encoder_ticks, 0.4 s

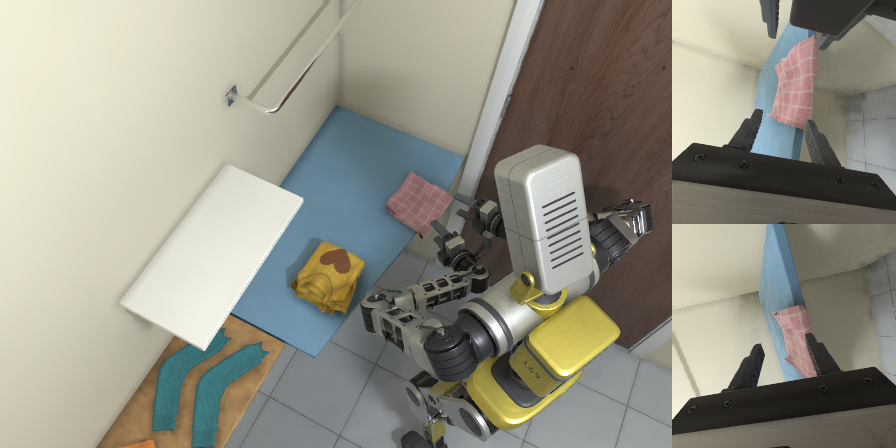R joints 6 58 -54 125 -37 -48 -3, 427 -203 55, 93 16 -34, -33 -9 -94, 58. L joints 46 5 -104 102 -28 -93 12, 396 -87 55, 93 -17 -32, -34 -6 -94, 58. Torso joints 417. Base. Camera -137 633 1554, 42 -29 -86, -57 -82 0
2120,2712,1431,3470,1622,1504,2012,58,2570,2102,869,3207,1735,993,2187,58,417,0,0,2048

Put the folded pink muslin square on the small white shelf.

2043,2648,1453,3366,1369,1547,2183,58,2541,2081,805,3111,1636,997,2230,58,417,0,0,2048
